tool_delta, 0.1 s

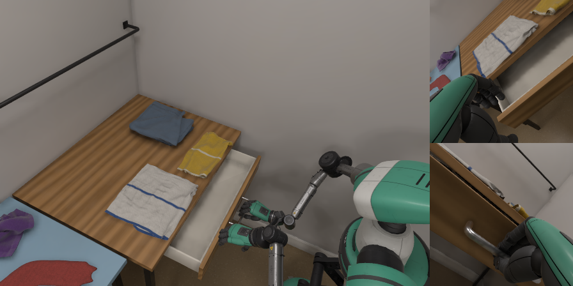R 235 1203 827, -58 76 31, -69 -65 31, 0, tips 15 43 122, 20 53 125, 4 50 125, -13 56 122, -28 59 110. L 164 1014 576, -8 100 5, 85 9 -52, 58, tips 15 -10 124, 21 -83 125, 4 -83 125, -12 -84 122, -28 -86 109. Base. Camera 1952, 6 67 74, 100 -9 0

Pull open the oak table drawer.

R501493491500500500500t505528484i499480491m501492495r500496498l501497499 L500502499500500500501t500500500m500500500r500500500l500500500 B500500500
